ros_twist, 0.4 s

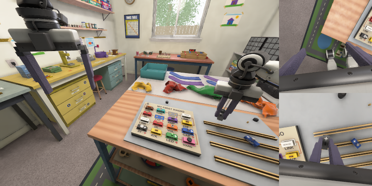R 390 -483 97, 1 -7 -100, -76 -65 4, 19. L 487 147 277, 0 0 -100, 0 -100 0, 128. Base. Camera 158 -20 430, 83 -19 -53, -22 -97 0

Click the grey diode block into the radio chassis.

right_twist: {linear: {x: 0.139, y: 0.223, z: 0.001}, angular: {x: 0.07, y: 0.00, z: -1.55}}
right_gripper: {position: 0.000}
left_twist: {linear: {x: 0.000, y: 0.000, z: 0.000}, angular: {x: 0.00, y: 0.00, z: 0.00}}
left_gripper: {position: 0.128}
cmd_vel: {linear: {x: 0.000, y: 0.000}, angular: {z: 0.000}}
